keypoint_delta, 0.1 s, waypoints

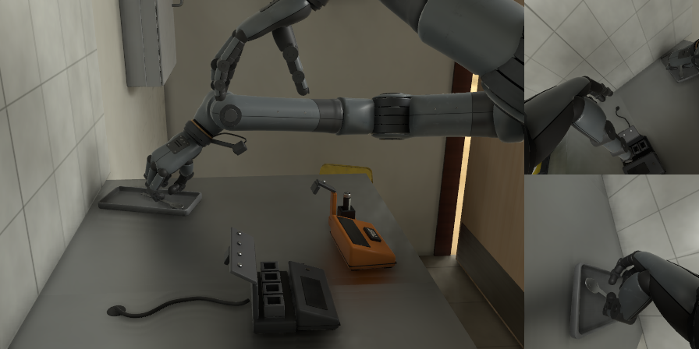R -210 456 1096, -30 92 23, -73 -6 -68, 5, tips 18 31 107, 25 62 109, 6 43 75, -13 41 66. L -2 169 812, 0 100 0, 100 0 5, 96, tips 17 13 122, 29 -106 123, 6 -107 125, -18 -107 121. Camera 481, 0 35 94, 100 1 0

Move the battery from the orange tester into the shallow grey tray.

R509480500504500503498500497t500500500i500500500m500500500r500500500 L501500500
